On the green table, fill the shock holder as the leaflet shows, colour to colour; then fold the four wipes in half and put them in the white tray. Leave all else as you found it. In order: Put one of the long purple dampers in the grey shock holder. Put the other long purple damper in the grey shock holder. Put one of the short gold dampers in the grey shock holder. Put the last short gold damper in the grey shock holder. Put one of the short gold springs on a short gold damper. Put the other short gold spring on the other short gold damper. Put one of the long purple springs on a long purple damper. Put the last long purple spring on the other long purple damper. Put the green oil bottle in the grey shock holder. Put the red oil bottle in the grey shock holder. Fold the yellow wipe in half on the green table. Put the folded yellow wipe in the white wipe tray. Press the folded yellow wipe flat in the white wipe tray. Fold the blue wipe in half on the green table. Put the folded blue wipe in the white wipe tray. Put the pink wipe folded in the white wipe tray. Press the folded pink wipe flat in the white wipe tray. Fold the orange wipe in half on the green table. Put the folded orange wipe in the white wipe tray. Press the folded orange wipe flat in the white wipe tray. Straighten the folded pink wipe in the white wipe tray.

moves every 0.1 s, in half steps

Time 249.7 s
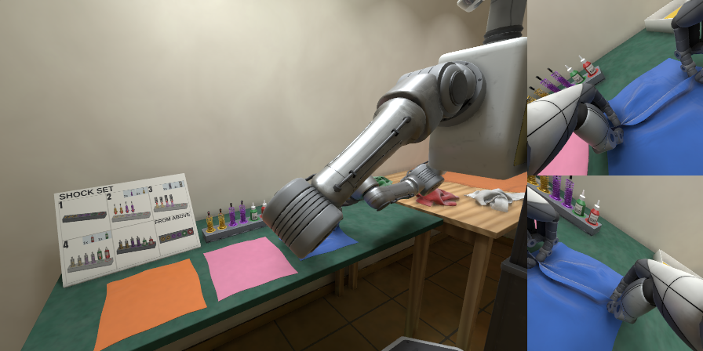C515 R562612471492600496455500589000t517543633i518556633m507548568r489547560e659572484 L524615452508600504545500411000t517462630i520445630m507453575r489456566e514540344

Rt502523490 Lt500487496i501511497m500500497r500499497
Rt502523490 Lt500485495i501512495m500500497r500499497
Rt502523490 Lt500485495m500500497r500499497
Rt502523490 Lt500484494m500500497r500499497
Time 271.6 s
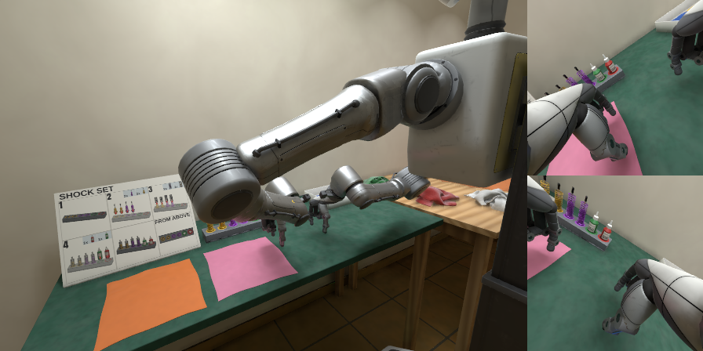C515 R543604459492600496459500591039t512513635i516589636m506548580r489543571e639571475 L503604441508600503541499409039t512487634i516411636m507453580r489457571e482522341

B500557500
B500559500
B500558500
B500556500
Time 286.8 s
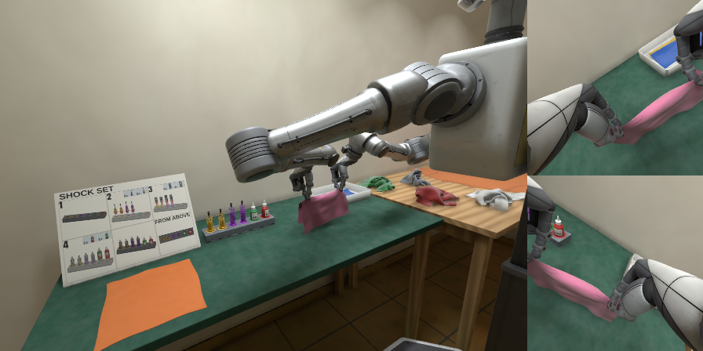C515 R578580495499598481456517588000t518545632i519557634m507548567r489547560e668548516 L538580476515598489544484412000t517460634i519445635m507452568r489454560e494520382

R542498531t502522490 L542498531t503471487
R542498531t502522490 L542496531t503471487
R541498529499500498500t502522490 L542498531t503471487
R543498528t502522490e546488516 L542498531t503471487
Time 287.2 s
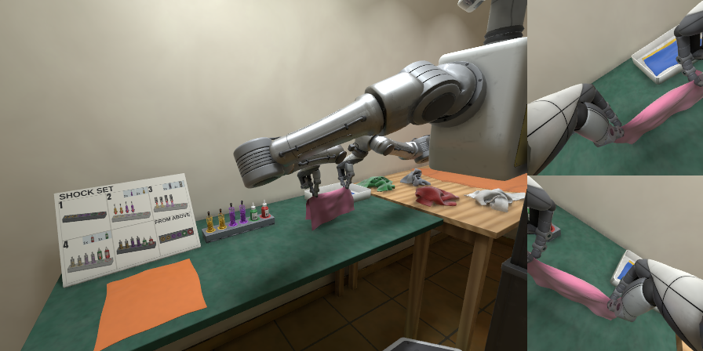C515 R587579502500598480456517588000t518545632i519557634m507548567r489547560e678548519 L547579483516598489544483412000t517460634i519445635m507452568r489454560e496527393

R544498530t502522490e549486516 L544498530t503471487
R545500531t502522490 L544498530t503471487
R544498530t502522490 L546498529t503471487
R543498528t502522490 L546498529t503471487e518514556
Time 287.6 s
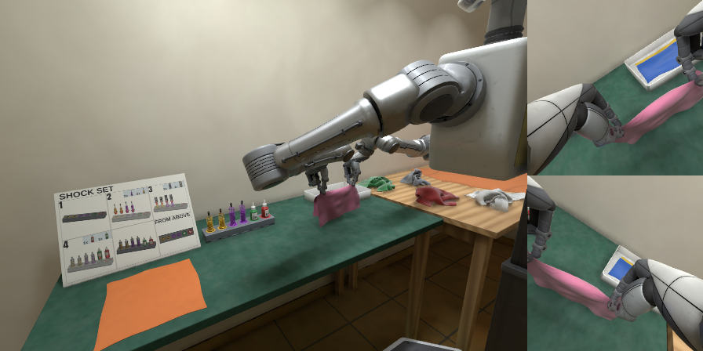C515 R596579509500598480456518588000t518545632i519557634m507548567r489547560e690545521 L557579489516598489544483412000t517460634i519445635m507452568r489454560e500532404

R544498527t502522490 L544498527t503471487e518510556
R544500527t502522490 L544498527499502498500t503471487e522514553
R544500527t502522490 L544498527t503471487
R544498527t502522490 L544498527500500500500t503471487
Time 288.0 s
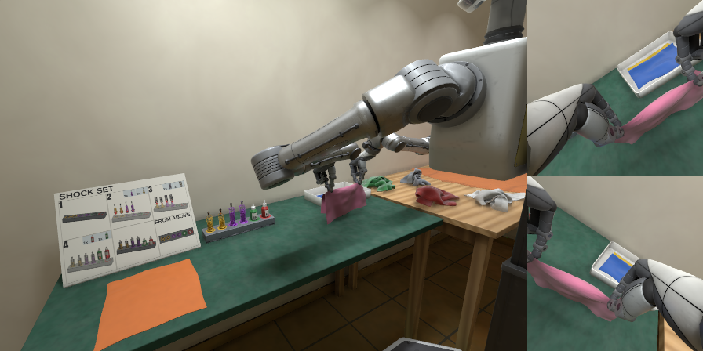C515 R605580515500598480456518588000t518545632i519557634m507548567r489547560e701543522 L566579495516598488543482412000t517460634i519445635m507452568r489454560e505535415

R546498529499500498500t502522490 L544498527t503471487
R544500527t502522490 L544498527t503471487
R544500527t502522490 L544500527t503471487
R543498528t502522490 L544500530500500500500t503471487
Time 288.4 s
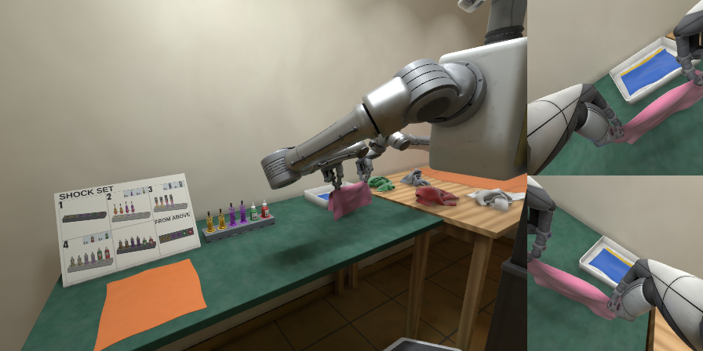C515 R615580521500598480456518588000t518545632i519557634m507548567r489547560e713540522 L576580502516598488544482412000t517460634i519445635m507452568r489454560e511539426

R541500529t502522490e546492491 L541498529t503471487
R541500529t502522490 L541498529t503471487
R540500531t502522490 L540500531500500500500t503471487
R536500533499500498500t502522490 L536502533t503471487e529498543
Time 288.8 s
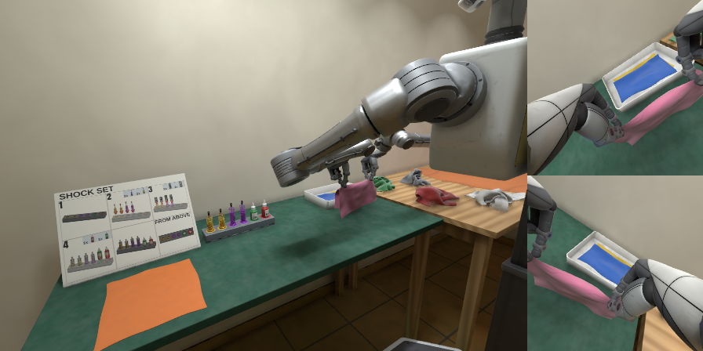C515 R624580528500598479456519588000t518546632i519557634m507548567r489547560e723538520 L585580509516598487544481412000t517460634i519445635m507452568r489454560e519541436

R530502538t502522490 L530502538499500498500t503471487
R523504542t502521490 L523504542t503471487
R517508544497500500500t502521490 L516506545499500498500t503471487
R510510547t502522490 L510508545t503471487
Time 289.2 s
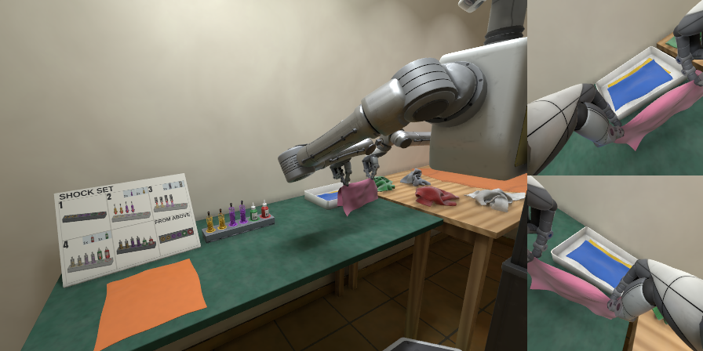C515 R629582538501597478456521587000t518546632i519557634m507548567r489547560e729534519 L589581519517598485544479412000t517460634i519445635m507452568r489454560e525540444

R501510546t502521490 L501510546t503471487
R493512545t502521490 L493512545t503471487
R487514544t502521490 L487514544t503471487
R485516543t502521490 L483518542t503471487
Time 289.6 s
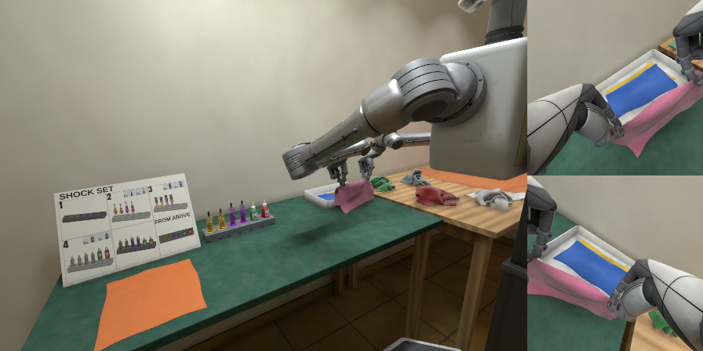C515 R628585549501597477456521587000t518546632i519557634m507548567r489547560e727533521 L588585529517597485543479412000t517460634i519445635m507452568r489454560e529539449

R483518542t502521490 L482520540t503471487
R484520539t502521490e473502510 L484520539t503471487e512492516
R483520537t502521490 L482520540t503471487
R481520539t502521490 L481520539t503471487
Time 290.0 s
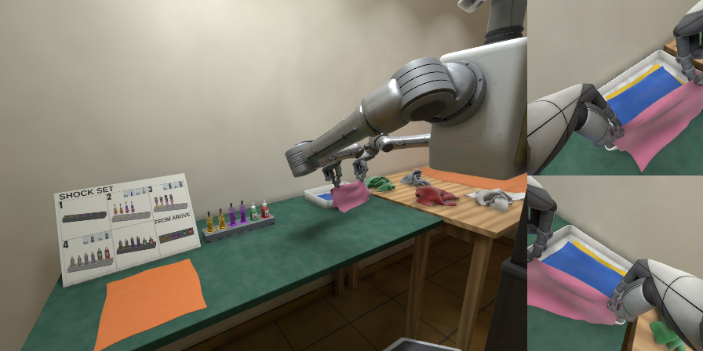C515 R624590558501597477456521587000t518546632i519557634m507548567r489547560e722534522 L585590539517597485543479412000t517460634i519445635m507452568r489454560e532538452

R480522537t502521490 L480522537t503471487
R480520537t502521490 L478520538t503471487
R480520537t502521490 L478522538t503471487
R480522537t502521490 L479522535t503471487
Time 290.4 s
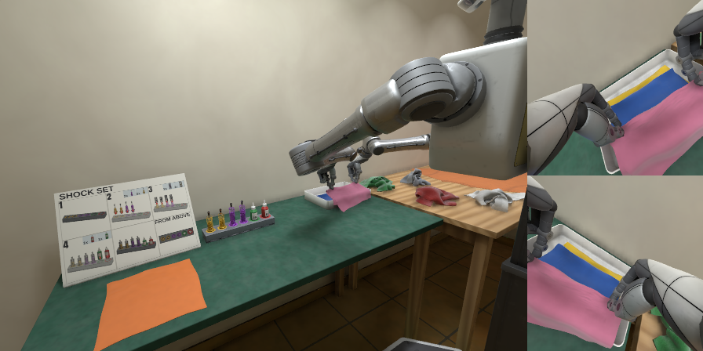C515 R620595567501597477456521587000t518546632i519557634m507548567r489547560e715535524 L580595548517597485543479412000t517460634i519445635m507452568r489454560e535538455

R479524535503502500500t502521490 L480524534t503471487
R479524535t502521490 L479524535503500500500t503471487
R480524534504500502500t502521490 L480524534504500502500t503471487
R482526533t502521490 L482526533t503471487
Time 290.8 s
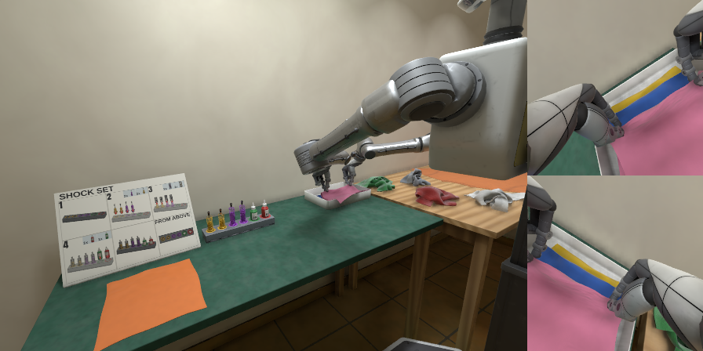C515 R615601576501598478456520588000t518546632i519557634m507548567r489547560e707538524 L576601556516598486543480412000t517460634i519445635m507452568r489454560e540538459

R484524529t502521490 L484524529t503471487
R486520525503500500500t502521490 L486522525503500500500t503471487e526494518
R487518522t502521490 L488520521t503471487
R489518518503500500500t502521490 L487518519504498502500t503471487
